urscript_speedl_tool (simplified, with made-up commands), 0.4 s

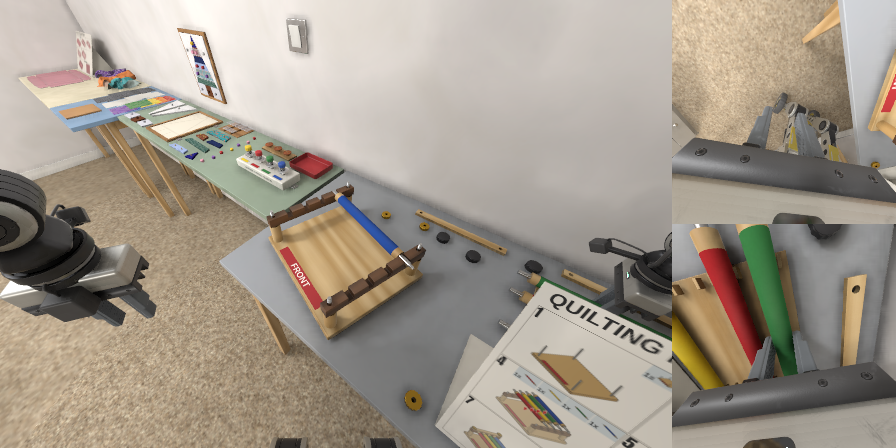R 562 485 227, 0 100 0, 64 0 77, 25. L -310 349 158, -1 100 0, 96 0 29, 32. Base. Head 0 45. Camera 524, 0 71 71, 100 0 0

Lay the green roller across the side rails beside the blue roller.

right: speedl(in_tool([0.021, -0.008, -0.231, 0.00, 0.00, 0.00]), a=5)
right: rq_move(254)
left: speedl(in_tool([0.000, 0.000, 0.000, 0.00, 0.00, 0.00]), a=5)
left: rq_move(180)
set_base([0.000, 0.000, 0.000])
set_head([0.00, 0.00])
